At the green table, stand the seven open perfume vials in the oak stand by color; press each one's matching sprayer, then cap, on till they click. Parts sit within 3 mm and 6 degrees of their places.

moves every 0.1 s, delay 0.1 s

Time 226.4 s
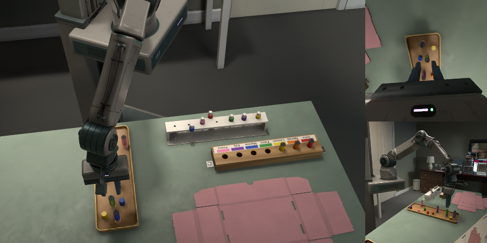C549 R449756406500600500401500485028e471647476

hold
hold
hold
R500514501
R500527501
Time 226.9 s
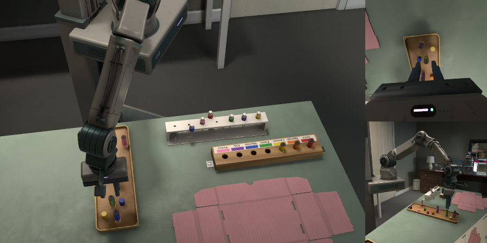C549 R449756406500600500401500485028e471648475

R500528501
R500516500
R500506501
hold
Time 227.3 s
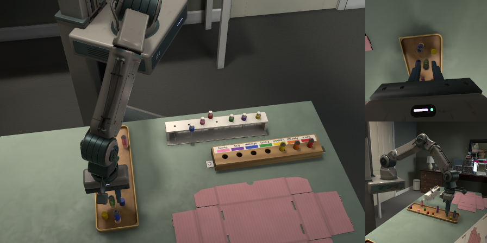C549 R449765406500600500401500485028e471653473

hold
R500500500500501500482
hold
R500500500500500500500
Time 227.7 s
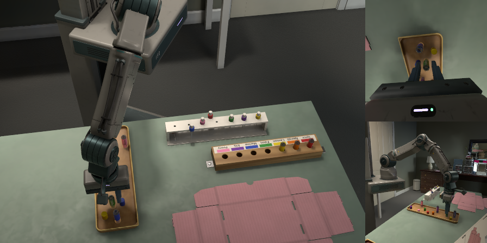C549 R449765406500600500401500486014e471653473

R500500500500499500494
R500498500
R503487501
R508474503e510484510
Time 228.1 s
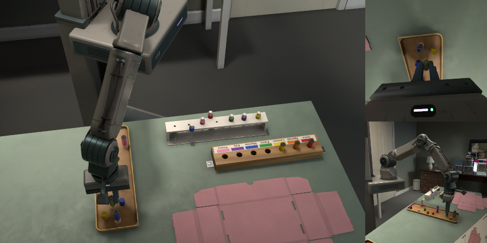C549 R449765406500600500401500485014e471652473

R521466508500500500504
R535468514
R546477518
R551487520
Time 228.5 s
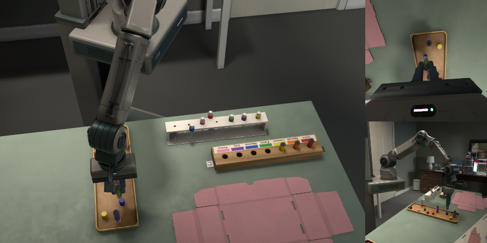C549 R459753410500600500401500485014e479642481

R554495521
R555498521
R555500522
R554500521
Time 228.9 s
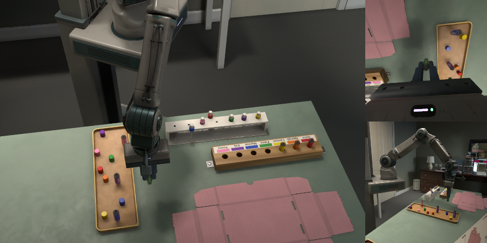C549 R480751418500600500401500485014e491637489

R554500521
R554500521
R554500521
R554500521
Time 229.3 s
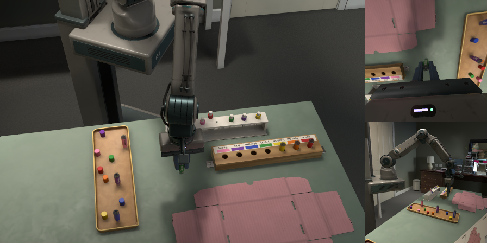C549 R505751428500600500401500485014e502636496

R555499521
R555500521
R554500521
R554500521e527507521
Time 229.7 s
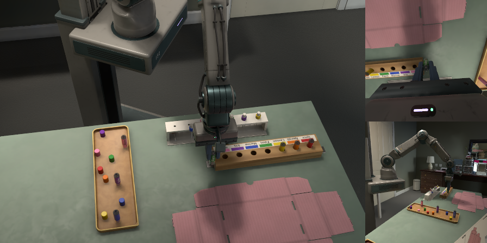C549 R524750435500600500401500485014e512637504

R554500521
R554501522
R554502521
R551505520
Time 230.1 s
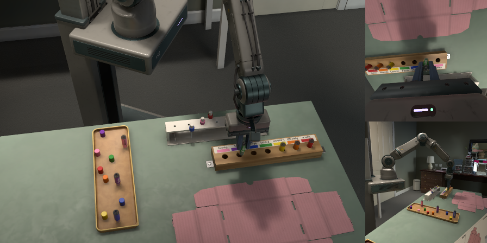C549 R546751443500600500401500485014e522641511

R542509516
R530512512
R515509506
R506504502
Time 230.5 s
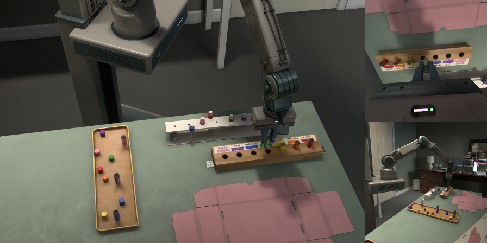C549 R561754449500600500401500485014e528646514

hold
hold
hold
R500503500
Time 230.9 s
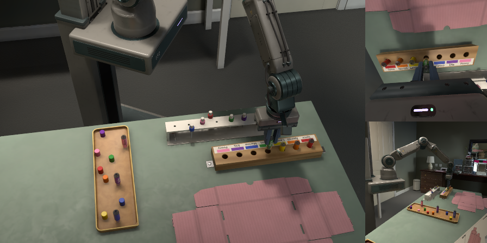C549 R562755450500600500401500485014e528646514

R500507500
R500511500
R500512500
R500512500
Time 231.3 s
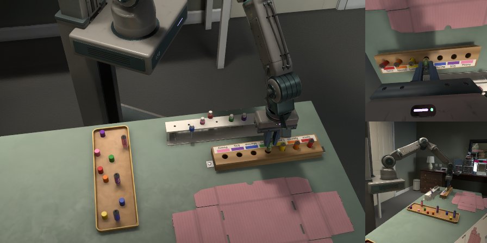C549 R562759450500600500401500485014e529648513

R500513499
R500514500
R500513500
R500507500
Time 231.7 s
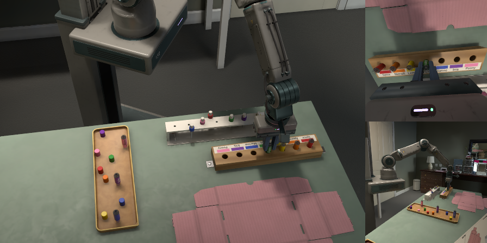C549 R562764450500600500401500485014e529651512

R500503500
hold
hold
R500500500500500500514
hold
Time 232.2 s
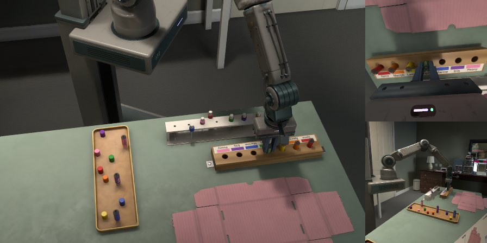C549 R562764450500600500401500485026e530651512

hold
hold
R499492500
R498479499
R490467495
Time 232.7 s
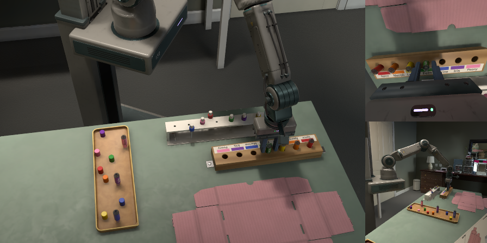C549 R562763449500600500401500485028e529649513

R476464488
R461470480
R452481475
R447492474
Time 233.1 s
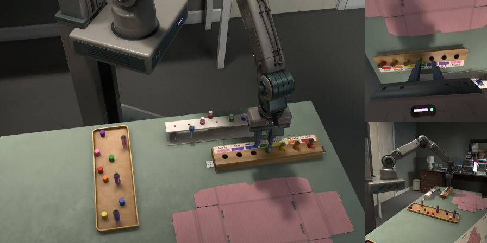C549 R551750444500600499401500485028e521640510

R447498473
R446500473
R446500473e480499480
R446500473
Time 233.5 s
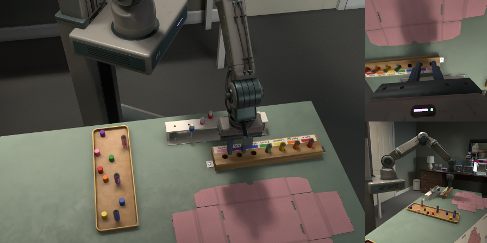C549 R529749433500600500401500485028e511638502

R447500473
R447500473
R446500472
R446500473
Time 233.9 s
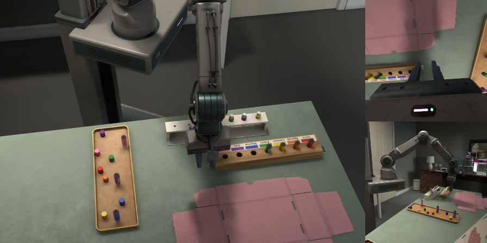C549 R508749422500600500401500485028e502639493

R446500473
R447500473
R447500473
R447500473
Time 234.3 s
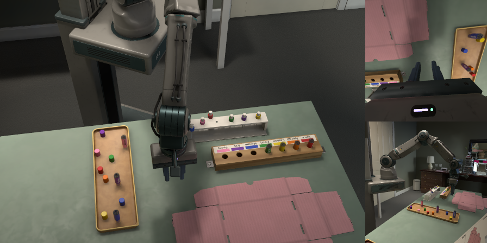C549 R486749412500600500401500485028e490642484

R446500473
R446502473
R447506474
R455512477
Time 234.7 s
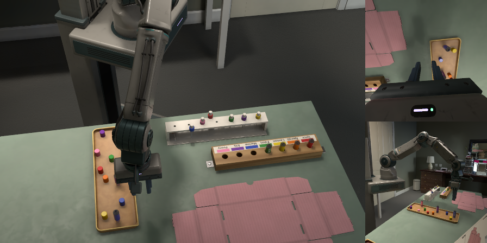C549 R465749401500600500401500485028e477649476

R468519484
R482518491
R493510496
hold
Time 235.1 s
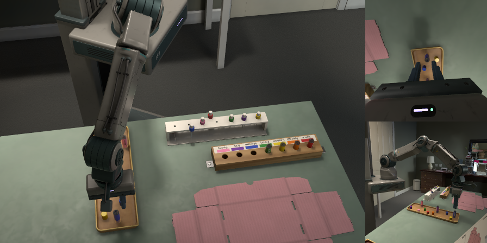C549 R453756395500600500401500485028e471657471

hold
hold
hold
R501514501
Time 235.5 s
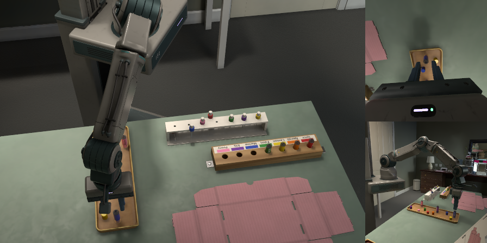C549 R453756395500600500401500485028e471657471

R501528501
R501529501
R500516500
R500505501
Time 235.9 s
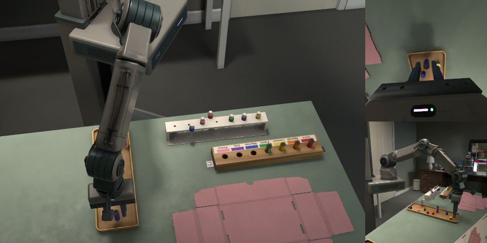C549 R453765395500600500401500485028e471662470

hold
hold
R500500500500500500481
hold
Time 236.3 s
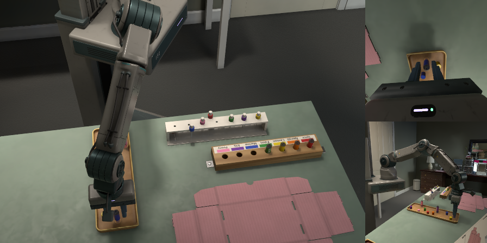C549 R453766395500600500401500485015e471662469

hold
hold
R500498500
R504488502500500500494
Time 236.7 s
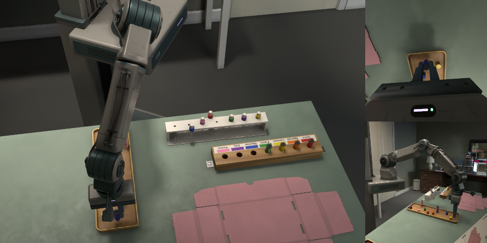C549 R453765395500600500401500485014e471662469

R510477506
R524473513e521474515
R538476520
R548485525
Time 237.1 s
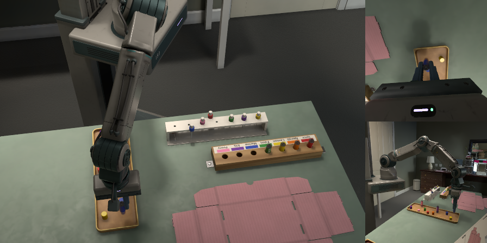C549 R464755401500600500401500485014e478653474

R549492527
R549497528
R550499528
R551500528
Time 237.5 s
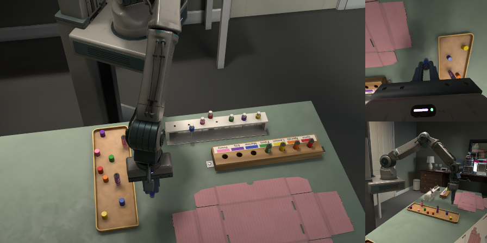C549 R484754412500600500401500485014e490645483

R551500528
R551500527
R551499528
R550500528
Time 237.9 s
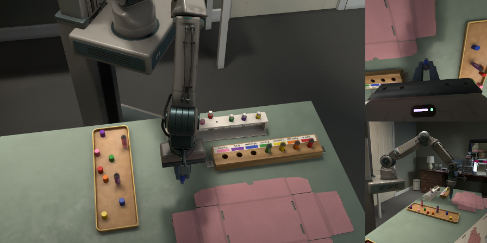C549 R502754422500600500401500485014e501641491

R550500527
R550500527
R550500527
R550500528e527501524
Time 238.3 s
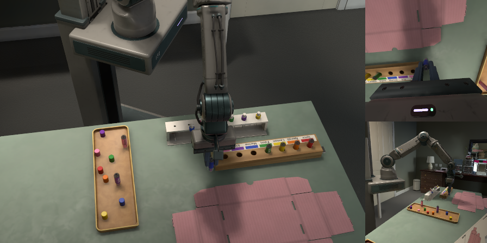C549 R522754432500600500401500485014e510639500

R550500528
R551500528
R549501527
R541501522
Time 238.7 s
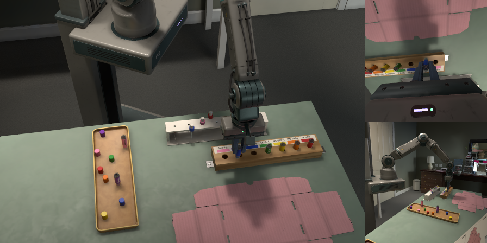C549 R542754443500600500401500485014e520640509

R531502517
R517502509
hold
hold
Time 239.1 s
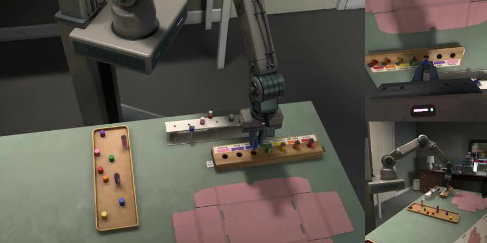C549 R551755448500600500401500485014e524642513

hold
hold
hold
R499503500
R499507500
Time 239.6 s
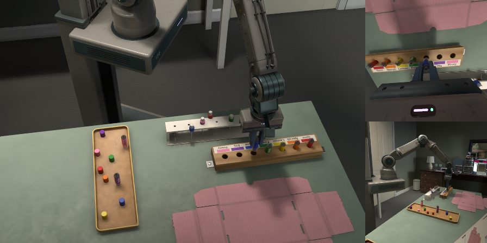C549 R551755448500600500401500485014e524642512

R499510500
R500511499
R500512499
R500513500
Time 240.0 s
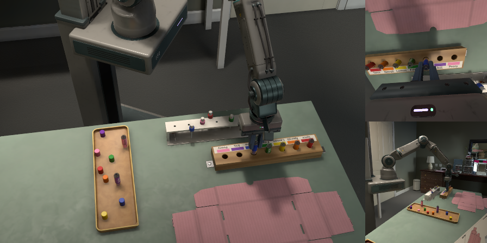C549 R551760448500600500401500485014e525644511

R500514500
R500512500
R500508500
hold
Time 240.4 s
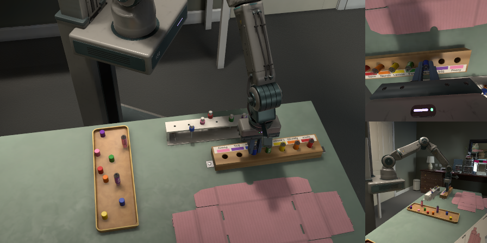C549 R551764448500600500401500485014e525647510

hold
R500500501500500500514
hold
hold
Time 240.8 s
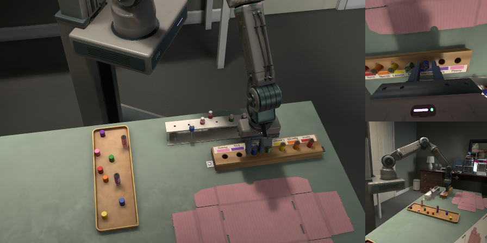C549 R551764448500600500401500485028e526647510

hold
R500498499
R500487499
R497473499
R486462497
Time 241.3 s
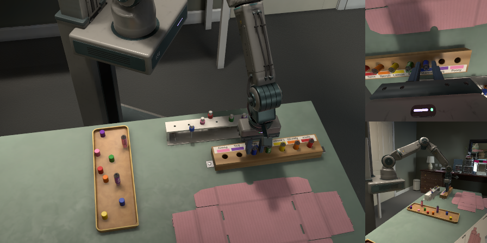C549 R551761448500600500401500485028e524644511

R472461494
R457470489
R449483488
R444493487
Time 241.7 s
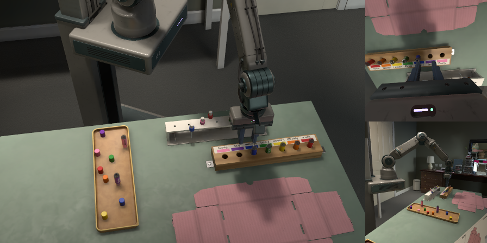C549 R536747444500600500401500485028e515634511

R444498487
R444500486e479493487
R444500486e479495486
R444500486
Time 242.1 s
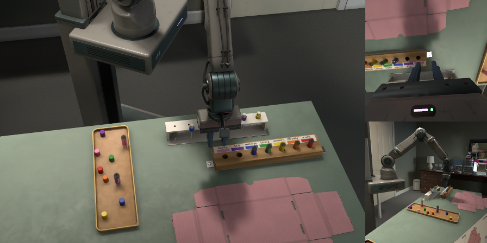C549 R516747440500600500401500485028e506630505

R443500487
R443500487
R443500487
R444499486
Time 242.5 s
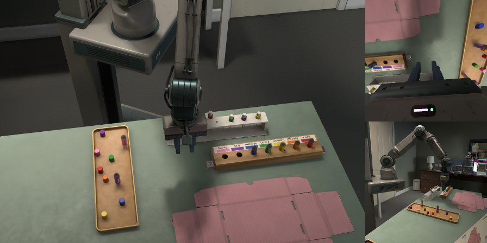C549 R493747434500600500401500485028e495628499

R444500486
R444500486
R443502487
R444507487
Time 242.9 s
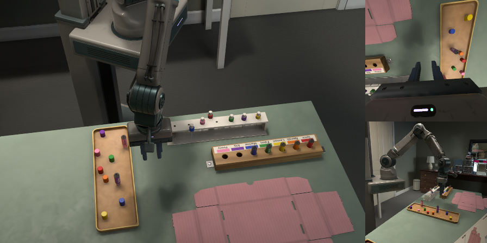C549 R470747429500600500401500485028e483629492

R449513488
R463520491
R477522495
R490516498
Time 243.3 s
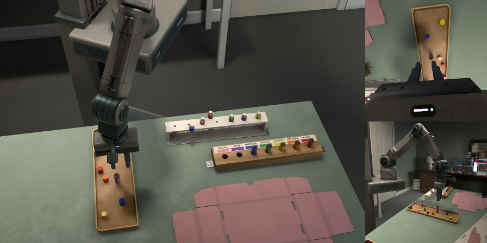C549 R452753425500600500401500485028e475635485

hold
hold
hold
R501500500
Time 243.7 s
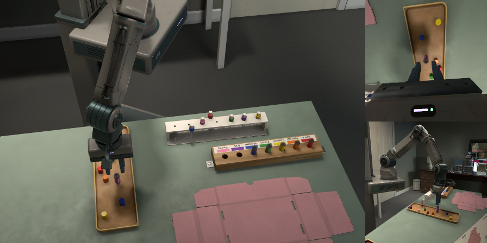C549 R450756424500600500401500485028e474636484

hold
hold
R500514500
R500527500
R500528500
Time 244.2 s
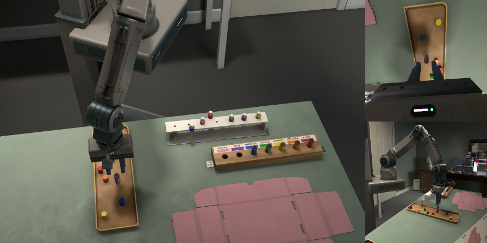C549 R451759425500600500401500485028e474639482

R500516500
R500506500
R500502500
hold
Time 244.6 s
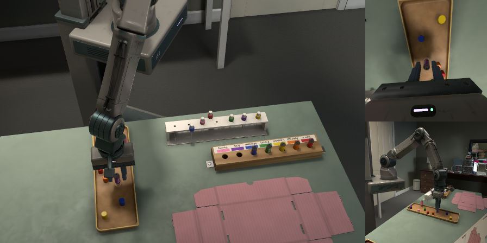C549 R451765424500600500401500485028e473641480

R500500500500500500481
hold
hold
hold
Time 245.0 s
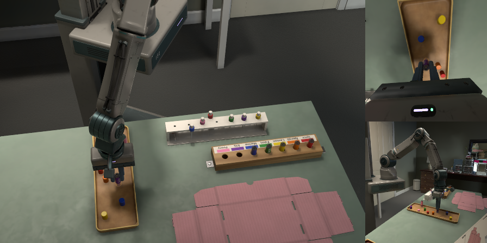C549 R451765424500600500401500485015e473641480

R501498501
R505487502500500500494
R512476503
R528472507
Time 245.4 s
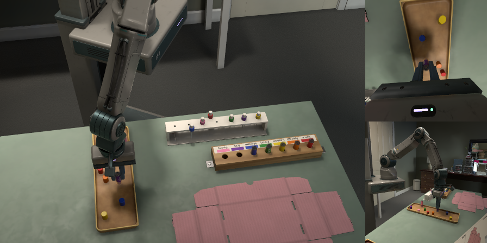C549 R453761425500600500401500485015e475638482

R544477511
R554485513e535487522
R557493514
R558498515
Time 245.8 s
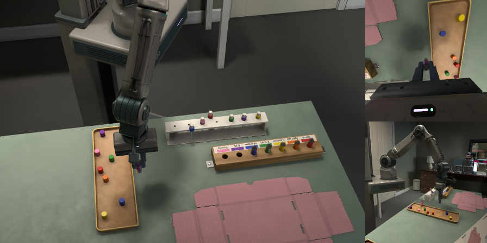C549 R472754429500600500401500485014e487633490

R558500515
R558500515
R557500515
R557500514
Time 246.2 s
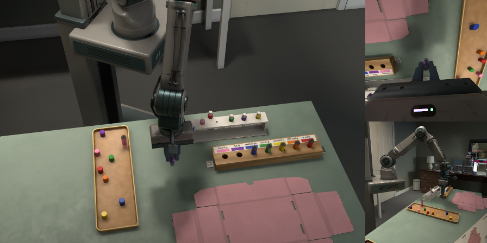C549 R496754435500600500401500485014e499632497

R557500514
R558500514
R558500515
R558500514
